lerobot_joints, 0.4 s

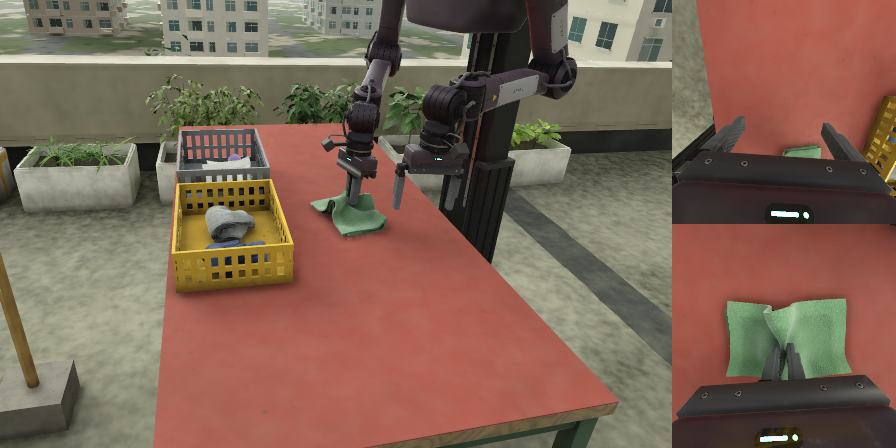R joints -2 10 -49 90 -5 -77 53, 316 6 853, 9 0 -100, 4 -100 0, 8. L joints -34 -5 5 123 10 -85 57, 292 256 946, 7 0 -100, 96 -26 7, 110. Torso joints 940. Base. Camera 932 1000 1391, -44 -77 -47, -88 48 5
{"right_j1.pos": -2.5, "right_j2.pos": 10.4, "right_j3.pos": -49.2, "right_j4.pos": 89.9, "right_j5.pos": -5.5, "right_j6.pos": -76.8, "right_j7.pos": 52.9, "right_grip.pos": 8, "left_j1.pos": -33.6, "left_j2.pos": -5.3, "left_j3.pos": 5.0, "left_j4.pos": 123.1, "left_j5.pos": 10.4, "left_j6.pos": -85.0, "left_j7.pos": 57.4, "left_grip.pos": 100, "t1.pos": 940.0, "forward.pos": 0.0, "left.pos": 0.0, "turn_left.pos": 0.0}

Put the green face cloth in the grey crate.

{"right_j1.pos": -3.3, "right_j2.pos": 12.8, "right_j3.pos": -48.2, "right_j4.pos": 103.3, "right_j5.pos": -5.4, "right_j6.pos": -86.3, "right_j7.pos": 52.4, "right_grip.pos": 4, "left_j1.pos": -33.5, "left_j2.pos": -5.3, "left_j3.pos": 5.0, "left_j4.pos": 123.0, "left_j5.pos": 10.4, "left_j6.pos": -84.9, "left_j7.pos": 57.4, "left_grip.pos": 100, "t1.pos": 940.2, "forward.pos": 0.0, "left.pos": 0.0, "turn_left.pos": 0.0}
